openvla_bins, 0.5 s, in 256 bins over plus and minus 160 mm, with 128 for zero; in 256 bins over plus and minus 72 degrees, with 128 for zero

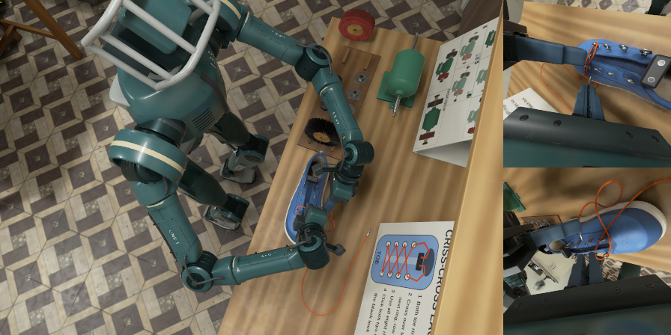R 162 119 1132, 7 -40 91, -30 87 40, 8. L 221 115 1155, -26 73 64, 17 -61 77, 3. Base. Camera 1252, -10 -32 -94

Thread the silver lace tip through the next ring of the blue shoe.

129 128 137 128 128 128 21 125 128 135 128 128 128 0 128 128 128
